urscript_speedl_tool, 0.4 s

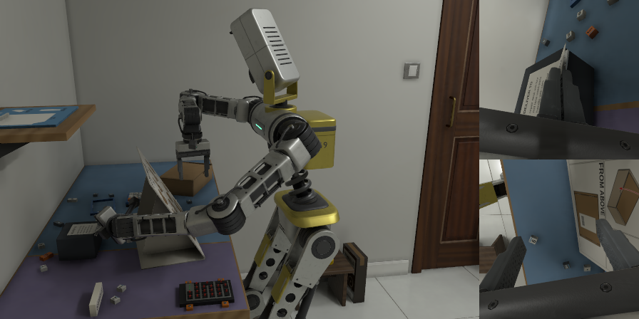R -164 501 1472, 0 100 0, -94 0 -34, 80. L -434 593 1272, -59 31 75, 53 85 6, 0. Base. Camera 685, 0 29 96, 100 1 0

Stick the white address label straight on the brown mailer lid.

speedl(in_tool([0.000, 0.000, 0.000, 0.00, 0.00, 0.00]), a=5) # right
rq_move(69) # right
speedl(in_tool([0.015, -0.031, -0.012, 0.00, 0.00, 0.00]), a=5) # left
rq_move(255) # left
set_base([0.000, 0.000, 0.000])
